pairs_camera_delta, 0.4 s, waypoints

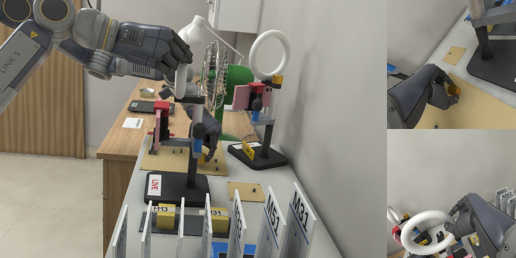R -24 -137 700, 55 29 78, 81 6 -59, 8, tips 16 30 124, 15 61 125, 7 45 63, -10 43 56, -22 42 51. L 23 74 993, -12 95 29, -86 -25 45, 12, tips 15 -28 124, 15 -66 125, 6 -43 65, -9 -41 57, -21 -40 52. Camera 453, 9 -93 -35

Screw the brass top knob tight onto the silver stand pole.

R: position x=+0 y=+0 z=+0 rotation rx=+0.1 ry=+0.0 rz=+0.0 grip=-8 thumb thumb_x=+2 thumb_y=+13 thumb_z=-3 index index_x=+2 index_y=-12 index_z=-4 middle middle_x=+0 middle_y=+0 middle_z=+0 ring ring_x=+0 ring_y=+0 ring_z=+0 little little_x=+1 little_y=+0 little_z=+0 | L: position x=+4 y=-72 z=-41 rotation rx=-0.5 ry=+4.6 rz=+1.7 grip=-12 thumb thumb_x=+1 thumb_y=-15 thumb_z=-4 index index_x=+2 index_y=+15 index_z=-4 middle middle_x=+0 middle_y=-1 middle_z=-2 ring ring_x=-1 ring_y=-2 ring_z=-1 little little_x=+0 little_y=-1 little_z=-1
